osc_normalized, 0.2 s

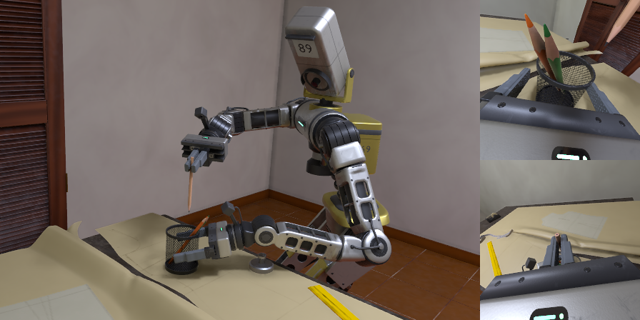R 446 353 250, 32 91 -28, 94 -33 0, 6. L 464 390 56, 97 -1 -24, -1 -100 0, 110. Camera 431 1474 562, -9 -96 -25, -100 7 7

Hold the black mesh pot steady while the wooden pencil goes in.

[0.000, 0.000, 0.000, 0.000, 0.000, 0.000, 0.93, 0.002, 0.001, -0.001, 0.000, 0.000, 0.000, -0.38]
